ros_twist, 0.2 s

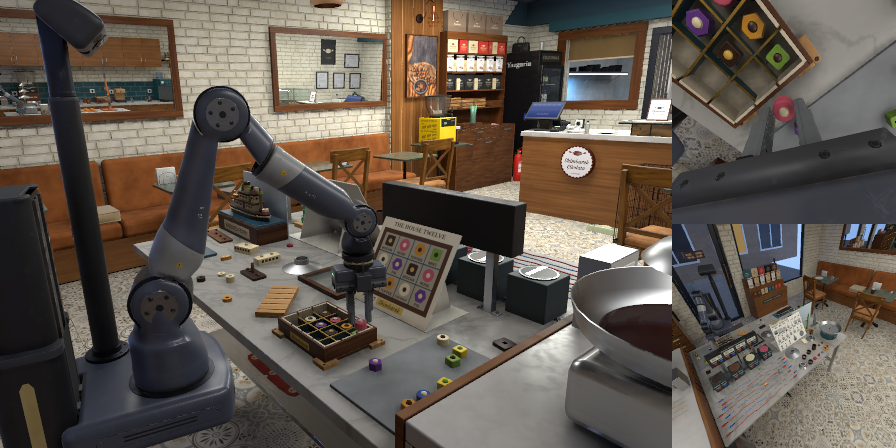R 454 -67 91, 1 -1 -100, 98 -22 1, 26. Base. Camera 19 -913 561, 40 88 -26, 91 -42 -3

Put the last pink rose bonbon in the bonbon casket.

twist: {linear: {x: -0.088, y: 0.131, z: -0.045}, angular: {x: 0.02, y: 0.02, z: -0.33}}
gripper: {position: 0.024}
cmd_vel: {linear: {x: 0.000, y: 0.000}, angular: {z: 0.00}}
